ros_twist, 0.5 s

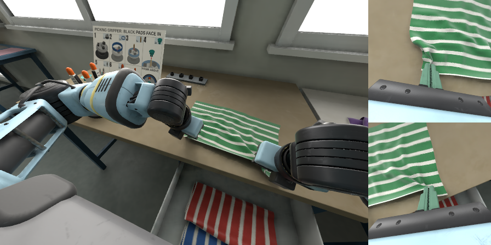R 458 -139 836, 43 -9 -90, -21 -98 0, 2. L 506 108 827, 43 -9 -90, -22 -98 0, 2. Base. Head 20 45. Camera 235 28 1160, 66 24 -71, 34 -94 0

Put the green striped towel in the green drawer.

right_twist: {linear: {x: -0.004, y: -0.020, z: -0.011}, angular: {x: 0.00, y: 0.00, z: 0.00}}
right_gripper: {position: 0.043}
left_twist: {linear: {x: 0.004, y: 0.020, z: -0.006}, angular: {x: 0.00, y: 0.00, z: 0.00}}
left_gripper: {position: 0.043}
cmd_vel: {linear: {x: 0.000, y: 0.000}, angular: {z: 0.000}}
head: {pan: 0.00, tilt: 0.00}
